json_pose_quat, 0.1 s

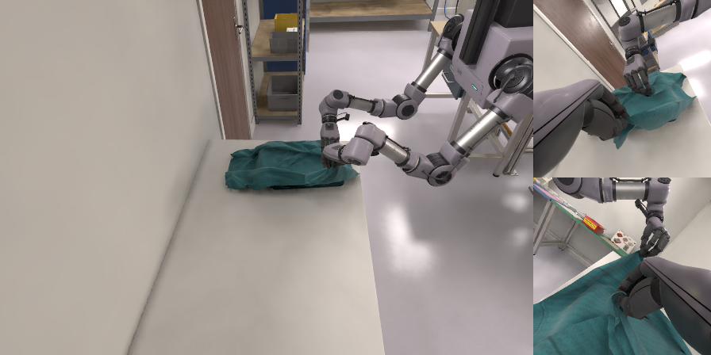R 542 0 924, 3 42 -90, 7 90 43, 0, tips 14 49 120, 22 59 126, 5 59 126, -11 52 122, -29 53 109. L 568 167 1013, 7 -20 -98, -34 92 -21, 0, tips 14 -48 121, 21 -57 126, 5 -57 125, -11 -50 122, -29 -52 110. Base. Camera 793 1152 1868, 3 -74 -67, -100 2 -6
{"right": {"position": [0.542, 0.000, 0.924], "rotation": [0.009, 0.040, 0.975, 0.218], "gripper": 0.000, "thumb": [0.014, 0.049, 0.120], "index": [0.022, 0.059, 0.126], "middle": [0.005, 0.059, 0.126], "ring": [-0.011, 0.052, 0.122], "little": [-0.029, 0.053, 0.109]}, "left": {"position": [0.568, 0.167, 1.013], "rotation": [0.017, -0.175, 0.979, -0.105], "gripper": 0.000, "thumb": [0.014, -0.048, 0.121], "index": [0.021, -0.057, 0.126], "middle": [0.005, -0.057, 0.125], "ring": [-0.011, -0.050, 0.122], "little": [-0.029, -0.052, 0.110]}, "base": [0.000, 0.000, 0.000]}

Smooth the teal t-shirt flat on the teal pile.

{"right": {"position": [0.540, 0.000, 0.921], "rotation": [0.011, 0.039, 0.976, 0.214], "thumb": [0.021, 0.077, 0.102], "index": [0.020, 0.034, 0.114], "middle": [0.005, 0.045, 0.119]}, "left": {"thumb": [0.021, -0.080, 0.100], "index": [0.019, -0.032, 0.114], "middle": [0.005, -0.044, 0.119], "ring": [-0.011, -0.051, 0.122]}}
